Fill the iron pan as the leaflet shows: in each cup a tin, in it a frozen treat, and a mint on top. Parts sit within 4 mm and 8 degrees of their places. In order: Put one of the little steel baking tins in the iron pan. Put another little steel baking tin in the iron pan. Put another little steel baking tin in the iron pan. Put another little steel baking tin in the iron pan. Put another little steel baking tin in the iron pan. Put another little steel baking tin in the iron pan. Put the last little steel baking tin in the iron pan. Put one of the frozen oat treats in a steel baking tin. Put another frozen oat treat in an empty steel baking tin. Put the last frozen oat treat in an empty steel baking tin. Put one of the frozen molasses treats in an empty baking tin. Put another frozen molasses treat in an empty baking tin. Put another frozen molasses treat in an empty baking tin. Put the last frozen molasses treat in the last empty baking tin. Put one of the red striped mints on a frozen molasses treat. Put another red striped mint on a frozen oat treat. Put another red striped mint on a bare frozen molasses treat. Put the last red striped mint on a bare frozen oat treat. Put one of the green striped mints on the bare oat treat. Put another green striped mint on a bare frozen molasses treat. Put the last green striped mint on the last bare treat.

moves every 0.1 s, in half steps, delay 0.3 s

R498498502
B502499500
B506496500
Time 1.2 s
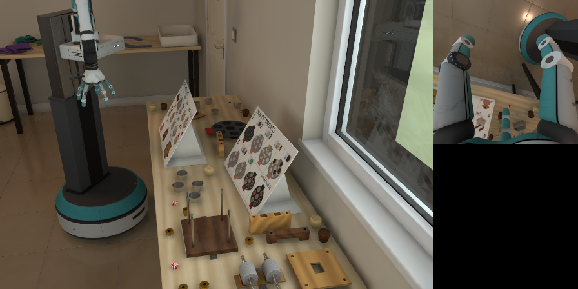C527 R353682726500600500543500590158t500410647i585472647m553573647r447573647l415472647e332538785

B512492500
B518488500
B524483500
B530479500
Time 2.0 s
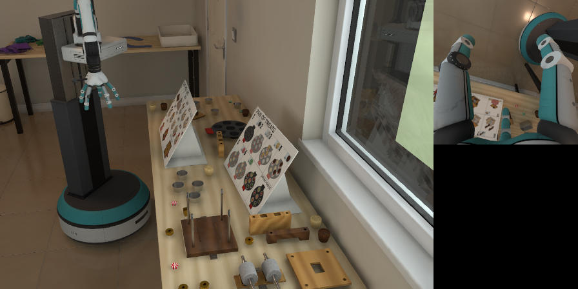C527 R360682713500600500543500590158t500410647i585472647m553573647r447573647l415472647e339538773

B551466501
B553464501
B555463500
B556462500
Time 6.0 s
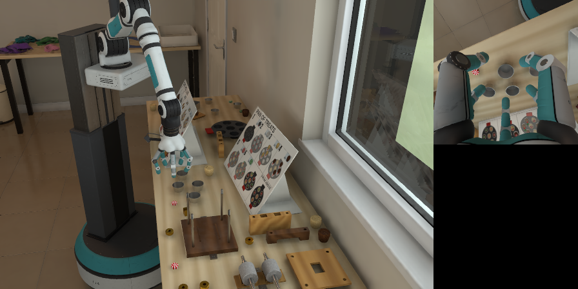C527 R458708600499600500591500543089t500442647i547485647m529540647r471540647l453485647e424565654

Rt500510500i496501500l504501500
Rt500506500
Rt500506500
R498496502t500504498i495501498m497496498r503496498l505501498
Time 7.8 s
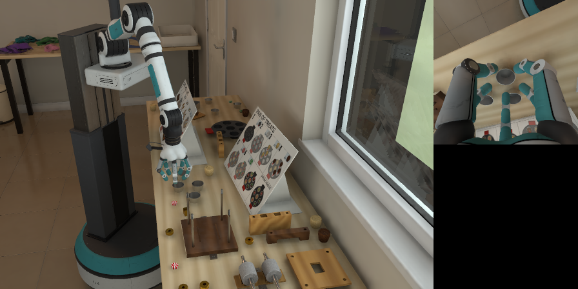C527 R459718600500600500590500543056t500464646i535489646m521529647r479529647l465489646e427573651

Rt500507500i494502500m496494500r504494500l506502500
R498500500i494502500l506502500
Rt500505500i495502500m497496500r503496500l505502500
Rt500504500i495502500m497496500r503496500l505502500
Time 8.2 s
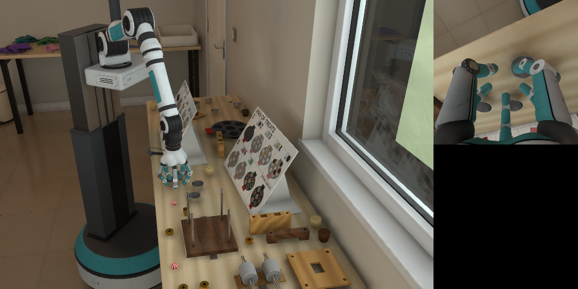C527 R459723600500600500590500543056t500465646i534489647m521529647r479529647l466488647e428576649

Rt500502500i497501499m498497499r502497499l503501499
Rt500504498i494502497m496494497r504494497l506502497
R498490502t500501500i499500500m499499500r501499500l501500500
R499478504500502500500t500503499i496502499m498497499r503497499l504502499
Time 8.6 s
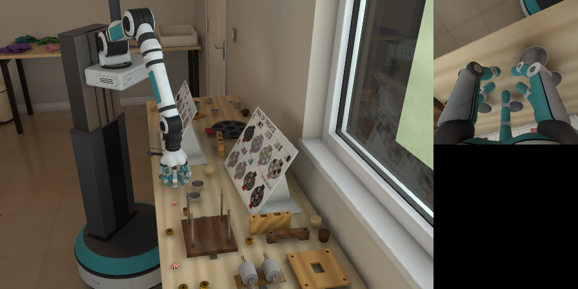C527 R459723600500600500590500543041t500472646i528491647m517523647r483523647l472491647e428577649

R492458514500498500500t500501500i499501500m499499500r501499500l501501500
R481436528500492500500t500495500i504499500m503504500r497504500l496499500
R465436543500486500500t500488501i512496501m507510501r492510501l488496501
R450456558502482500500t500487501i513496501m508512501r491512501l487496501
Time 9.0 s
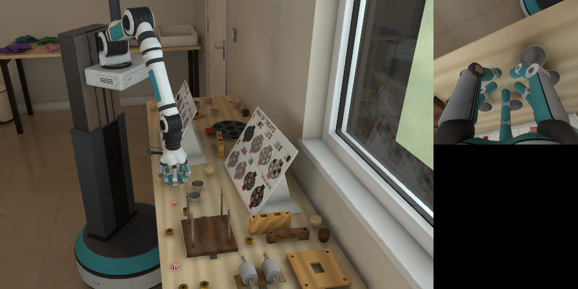C527 R459721600500600500591500542034t500475646i524492646m515520646r486520646l476492646e427575650

R452482558502482500500m506508501r494508501
R467500543
R482508524
R492504510
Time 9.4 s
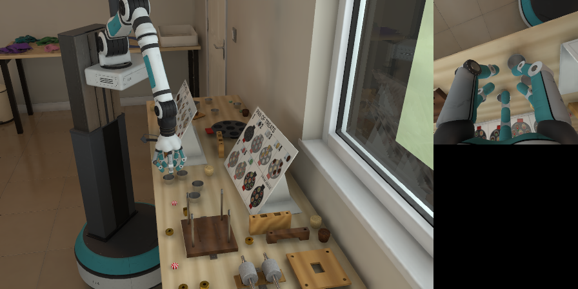C527 R452710609500600500586500551052t500465646i532490646m519527646r480527646l468490646e423562656

hold
hold
R498508502t500501500m499499500r501499500
R498520500t500504499i495501499m497495499r504495499l505501499
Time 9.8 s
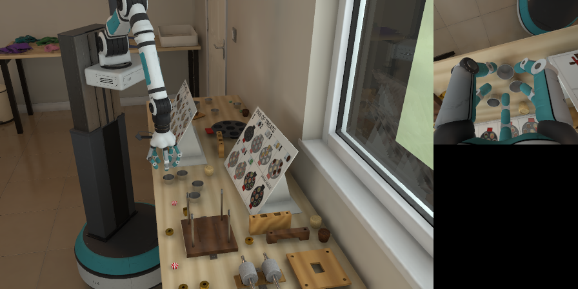C527 R448711614500600500584500554060t500461647i536489646m522531646r478531646l464489646e421559657

R498534500500498500500t500501500i499500500m499499500r501499500l501500500
R500542500t500502500i498500500m499498500r501498500l502500500
R500542502t500500501i501500501m501501501r499502501l499500501
R498532502r499501500
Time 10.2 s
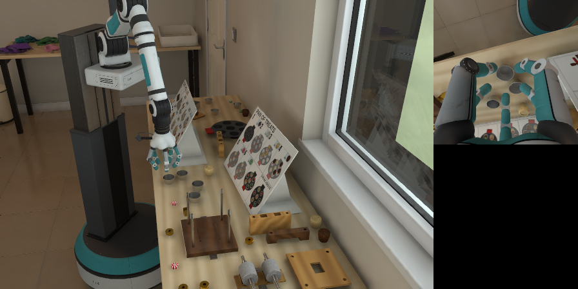C527 R448713615500600500584500554057t500463646i536489646m521529646r479529646l464489646e422561656

R498520502r499501500
R498512500t500502500i498500500m498498500r501498500l502500500
Rt500506500i495501500m496495500r504495500l505501500
R498502500i492502500l508503500
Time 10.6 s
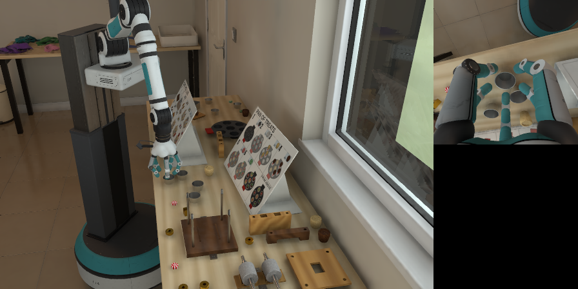C527 R448721615500600501584500555056t500464647i535489647m521529647r479529647l465489647e424567652

Rt500506500i495502500m496495500r503496500l505502500
Rt500506500i495502500m497496500r503496500l505502500
R498498502t500503499i497501499m498497499r501498499l503501499
Rt500505498i493502497m495494497r504494497l508502497
